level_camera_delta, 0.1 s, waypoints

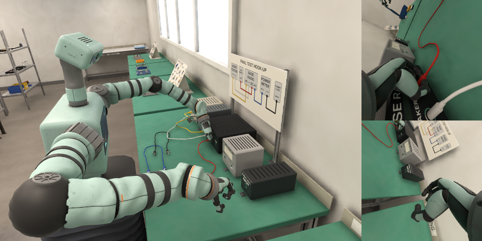R 98 503 508, 33 94 -3, 59 -18 78, 15, tips 14 20 90, 14 59 91, 5 36 62. L 118 667 1149, 23 97 5, -21 0 98, 1, tips 16 -30 90, 15 -48 92, 5 -38 53. Base. Camera 1553, -3 42 91, 100 7 0

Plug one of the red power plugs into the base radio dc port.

R499500499500500500501t500500500i500501500m500500500 L505499501500501501499t501488494i502512493m500501500 B500499500
